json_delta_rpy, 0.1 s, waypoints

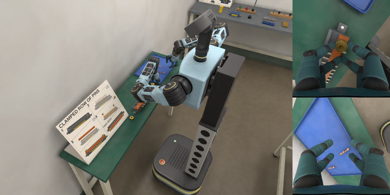R 382 -382 90, 31 -15 -94, -80 49 -34, 36, tips 19 -26 131, 19 26 131, -19 26 131, -19 -26 131. L 383 -103 63, 0 0 -100, -88 -48 0, 21, tips 18 19 130, 19 -19 131, -19 -6 127, -19 6 127. Base. Camera -191 911 1134, 37 -59 -72, -85 -53 1

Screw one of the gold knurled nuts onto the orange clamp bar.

{"right": {"position": {"x": 0.3, "y": -0.4, "z": -0.2}, "rotation": {"roll": 0.1, "pitch": 0.0, "yaw": -0.3}, "grip": 0.31, "index": {"index_x": 0.0, "index_y": 0.0, "index_z": -0.1}, "middle": {"middle_x": 0.0, "middle_y": 0.1, "middle_z": -0.1}, "ring": {"ring_x": 0.0, "ring_y": -0.1, "ring_z": -0.1}}, "left": {"position": {"x": 15.8, "y": -0.5, "z": -0.6}, "rotation": {"roll": 0.0, "pitch": 0.1, "yaw": -51.1}, "grip": 0.06, "thumb": {"thumb_x": 0.0, "thumb_y": -11.0, "thumb_z": -4.0}, "index": {"index_x": 0.0, "index_y": 20.4, "index_z": -8.1}, "middle": {"middle_x": 0.0, "middle_y": 6.6, "middle_z": -3.1}, "ring": {"ring_x": 0.0, "ring_y": -6.7, "ring_z": -3.1}}, "base": {"forward": 0.5, "left": 0.0, "turn_left": 0.0}}
